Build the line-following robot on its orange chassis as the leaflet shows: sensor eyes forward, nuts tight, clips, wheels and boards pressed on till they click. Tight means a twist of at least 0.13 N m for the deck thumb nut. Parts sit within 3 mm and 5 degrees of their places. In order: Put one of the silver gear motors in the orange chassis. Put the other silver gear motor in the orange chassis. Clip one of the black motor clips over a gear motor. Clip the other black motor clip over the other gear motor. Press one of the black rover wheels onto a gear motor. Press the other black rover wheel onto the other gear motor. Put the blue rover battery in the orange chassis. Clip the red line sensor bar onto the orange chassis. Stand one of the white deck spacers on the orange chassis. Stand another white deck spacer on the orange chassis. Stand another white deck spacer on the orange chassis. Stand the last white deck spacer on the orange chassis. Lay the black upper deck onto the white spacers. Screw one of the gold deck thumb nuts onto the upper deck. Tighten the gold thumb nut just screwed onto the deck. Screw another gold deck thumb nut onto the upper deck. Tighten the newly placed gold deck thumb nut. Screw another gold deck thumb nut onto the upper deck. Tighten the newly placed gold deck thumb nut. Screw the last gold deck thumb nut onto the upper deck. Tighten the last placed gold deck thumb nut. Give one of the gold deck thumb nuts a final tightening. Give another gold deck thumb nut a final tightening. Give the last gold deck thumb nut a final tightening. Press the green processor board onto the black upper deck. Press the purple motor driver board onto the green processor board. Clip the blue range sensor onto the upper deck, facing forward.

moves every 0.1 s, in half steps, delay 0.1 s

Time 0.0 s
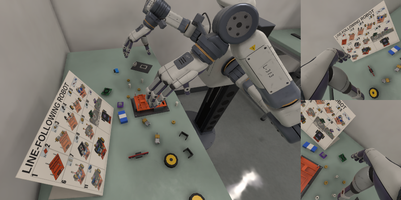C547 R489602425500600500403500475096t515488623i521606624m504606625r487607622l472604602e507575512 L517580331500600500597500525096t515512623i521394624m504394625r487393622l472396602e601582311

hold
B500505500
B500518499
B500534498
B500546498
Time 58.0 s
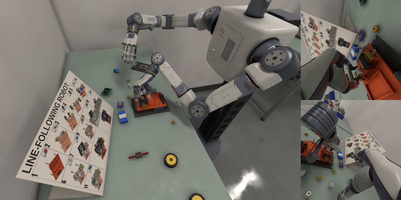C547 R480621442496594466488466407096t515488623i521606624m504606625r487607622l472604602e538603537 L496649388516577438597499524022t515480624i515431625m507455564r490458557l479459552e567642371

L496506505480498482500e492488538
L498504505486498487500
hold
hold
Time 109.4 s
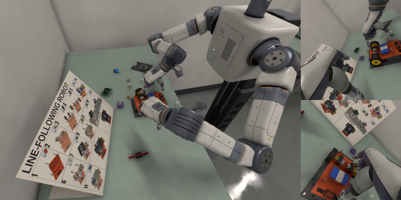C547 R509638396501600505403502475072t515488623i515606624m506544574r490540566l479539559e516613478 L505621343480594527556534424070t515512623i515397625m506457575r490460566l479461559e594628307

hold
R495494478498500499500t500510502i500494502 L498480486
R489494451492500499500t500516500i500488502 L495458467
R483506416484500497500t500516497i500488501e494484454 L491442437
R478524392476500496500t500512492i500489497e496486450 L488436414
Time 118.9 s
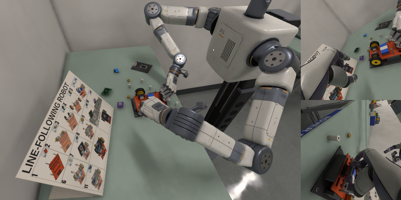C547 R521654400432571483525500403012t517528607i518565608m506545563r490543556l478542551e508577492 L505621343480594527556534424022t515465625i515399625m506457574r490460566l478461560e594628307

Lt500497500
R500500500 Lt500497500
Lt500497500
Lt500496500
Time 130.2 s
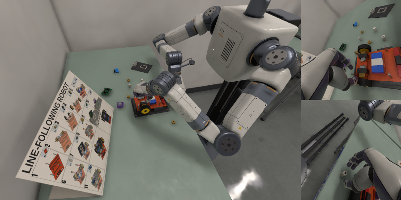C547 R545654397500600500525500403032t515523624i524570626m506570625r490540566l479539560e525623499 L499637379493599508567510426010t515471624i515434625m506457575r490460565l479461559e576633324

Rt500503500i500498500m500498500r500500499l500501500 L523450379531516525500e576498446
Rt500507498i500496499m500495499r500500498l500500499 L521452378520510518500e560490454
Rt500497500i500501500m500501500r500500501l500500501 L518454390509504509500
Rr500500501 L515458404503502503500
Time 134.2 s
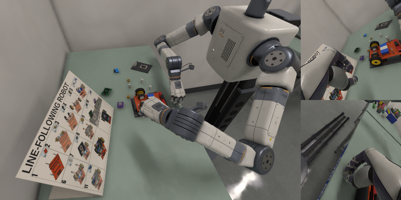C547 R546660397500600500525500403006t515535624i524556626m507555626r490540564l479539558e527626500 L505621343479594527556534424010t515471624i515434626m506457575r490460565l479461559e594628306

Rl501501498
Rr500500497l501501498
R498496499r500501498l500501498
R493480497
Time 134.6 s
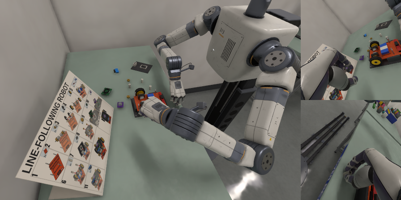C547 R546660397500600500525500403006t515535624i523555626m506555625r490540561l479540555e527626500 L505621343479594527556534424010t515471624i515434626m506457574r490460565l479461559e594628306

R483460495500502500500r500501498l500501498
R460442487502504501500
R437430479502508501500
R424422475501510503500r500501499
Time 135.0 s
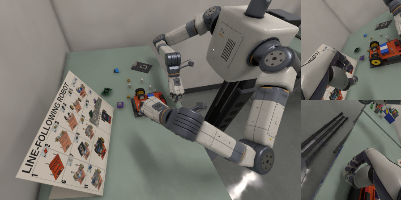C547 R542653396500600500523500403006t515535624i523555626m506555625r490541558l478541553e524623498 L505621343479594527556534424010t515471624i515434626m506457574r490460565l479461559e594628306

R419422475501512503500
R424434475502510501500
R434456477500506500500
R458492486
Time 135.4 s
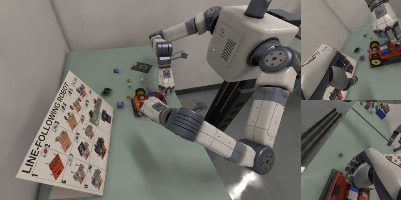C547 R525638390499600501516501401006t515535624i523555626m506555625r490542558l478541552e517614491 L505621343479594527556534424010t515471624i515434626m506457574r490460565l479461559e594628306

R481520494499502502500t499507498i500496498r500501500
R496524500t499506498
hold
R500502500i499498499
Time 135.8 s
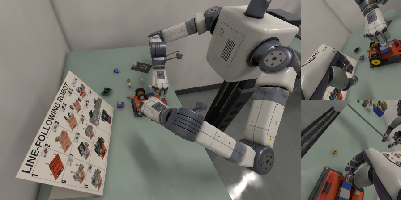C547 R520639388499600501515501401005t514535624i524555625m506555625r490542558l478541552e517613490 L505621343479594527556534424010t515471624i515434626m506457574r490460565l479461559e594628306

hold
hold
R503502499494500508500
R503504499489500515500
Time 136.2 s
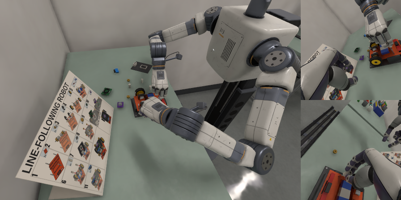C547 R520639388498600501515501401005t514535624i524555625m506555625r490542558l478541552e517613490 L505621343479594527556534424010t515471624i515434626m506457574r490460565l479461559e594628306

R502506501490500513500
R500506500
R500506500
R500506500
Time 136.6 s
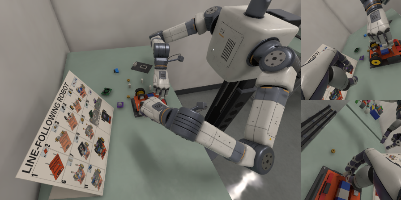C547 R520640388490599495515496401005t514535624i523555625m506555625r490542558l478541552e518615492 L505621344479594527556534424010t515471624i515434626m506457575r490460565l479461559e594628306

R500506500
R500506500
R500506500
R500506500
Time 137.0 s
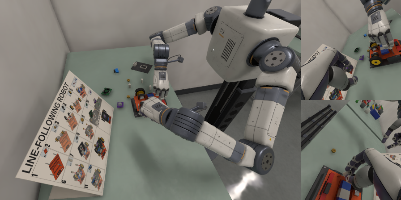C547 R520641388491599495515497401005t514535624i523555625m506555625r490542558l478541552e519616492 L505621343479594527556534424010t515471624i515434626m506457575r490460565l479461559e594628306

hold
hold
hold
R500512500
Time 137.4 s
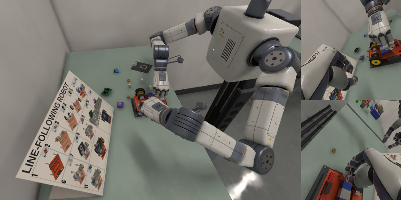C547 R520642388491599495515497401005t514535624i523555625m506555625r490542558l478541552e519616493 L505621343479594527556534424010t515471624i515434626m506457574r490460565l479461559e594628306

R500526500
R502534501498500499500
R499534502
R499532502498500499500
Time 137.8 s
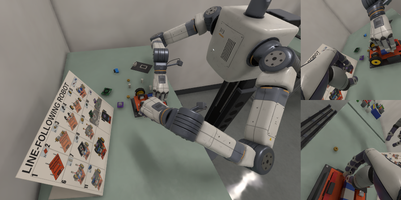C547 R520647388491599494515496401005t514535624i523555625m506555625r490542558l478541552e520618493 L505621343479594527556534424010t515471624i515434626m506457575r490460565l479461559e594628306

R500528500498500499500
R502516501
hold
hold
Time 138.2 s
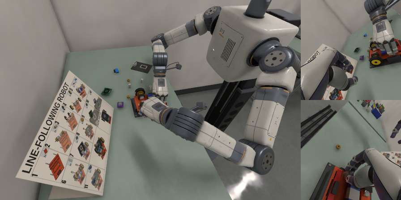C547 R520652388491599494515495401005t514535624i523555625m506555625r490542558l478541552e522621495 L505621343479594527556534424010t515471624i515434626m506457575r490460565l479461559e594628306

hold
Rt501503500i500499500m500498499
Rt501500500i500500501m500499500
Rt500498500i500502500m500502500
Rt500496500i500504500m500504500
Rt500489500i501513500m500514500r500500502l500500502
Ri500513500m500514499r500500503l500498504
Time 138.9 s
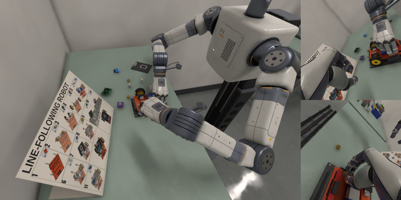C547 R520652388491599494515495401012t514531624i524558625m506558626r490542558l478541552e522621495 L505621343479594527556534424010t515471624i515434626m506457575r490460565l479461559e594628306

Rt501495500i500509500m500509500r500500504l500499503
Rr500498505l501498503
Rl501499503
Rm501499500r500498503
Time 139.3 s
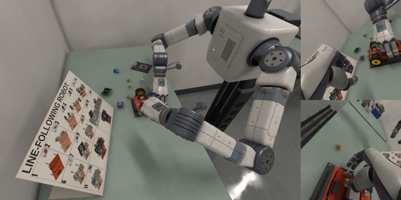C547 R520652388491599494515495401030t515524624i524569625m506570626r490541563l479539557e522621495 L505621343479594527556534424010t515471624i515434626m506457575r490460565l479461559e594628306

Rr500500502l500500502
hold
R500482500l500500501
R500454500
R493428515500496500500
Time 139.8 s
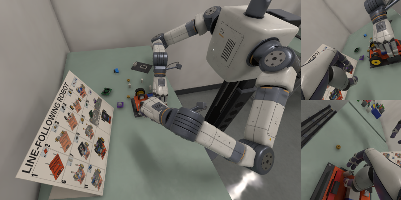C547 R520651388491599494515495401030t515525624i524569625m507569626r490541566l479539559e522620495 L505621343479594527556534424010t515471624i515434626m506457574r490460565l479461559e594628306

R484414545503490497500
R474428583506484496500
R464464615507476494500
R460500633508470492500
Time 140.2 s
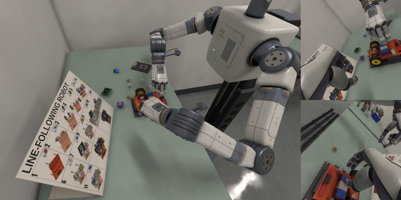C547 R517635397493600495521496402030t515525624i524569625m507569626r490541566l479539559e518612500 L505621343479594527556534424010t515471624i515434626m506457574r490460565l479461559e594628306

R459516637509468491500
R462538619506472492500
R473568584505482494500
R485586553504490495500
